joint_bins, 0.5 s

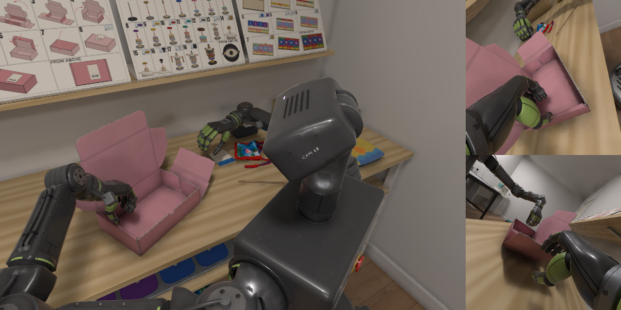R joints 63 53 -53 54 145 -88 -88, 530 -299 856, 8 63 -77, 9 77 64, 51, tips 15 14 124, 21 79 125, 4 80 126, -13 79 122, -27 82 109. L joints 82 40 -73 90 103 -70 -33, 508 102 853, 1 -1 -100, -18 98 -1, 32, tips 15 -23 124, 21 -70 125, 4 -70 125, -13 -71 121, -27 -73 109. Torso joints 263. Base. Camera -79 387 1466, 49 -66 -57, -80 -61 2

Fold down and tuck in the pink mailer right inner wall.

107 119 137 137 123 141 121 135 128 128 128 128 128 128 128 128 128 128 128 128 128 128 128 130 102 104 155 62 162 244 86 128 128 128 128 128 128 128 128 128 128 128 128 128 128 128 128 128 128 128
